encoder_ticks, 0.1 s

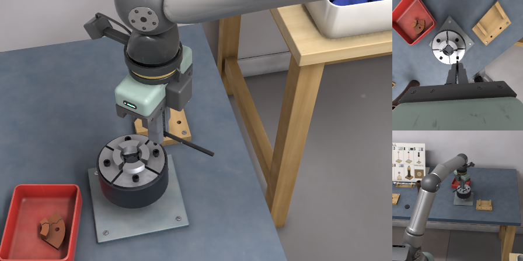R joints 32 30 10 79 -5 71 -159, 562 -245 163, 0 0 -100, -68 -73 -1, 4. Torso joints 470. Camera 638 256 768, -16 -62 -77, -97 24 1
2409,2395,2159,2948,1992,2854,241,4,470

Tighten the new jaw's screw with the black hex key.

2409,2395,2159,2947,1993,2854,243,0,470
